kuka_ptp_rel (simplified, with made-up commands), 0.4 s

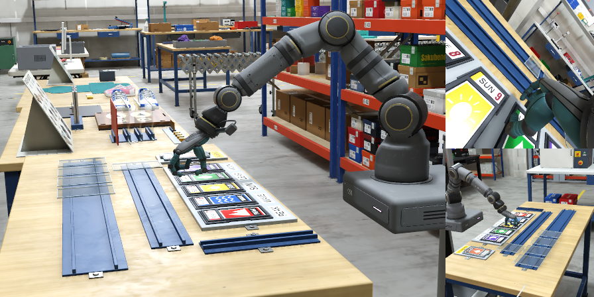R joints 39 34 29 97 -15 18 -6, 578 -103 20, 0 0 -100, 100 0 0, 18, tips 14 18 91, 14 61 92, 5 36 62. Torso joints 499. Base. Camera 849 1494 423, -21 -96 -20, -97 22 -2

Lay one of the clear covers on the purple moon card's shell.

PTP_REL {A1 1.39, A2 -1.37, A3 1.80, A4 -0.47, A5 -0.14, A6 2.13, A7 0.26}
GRIP(18.7)
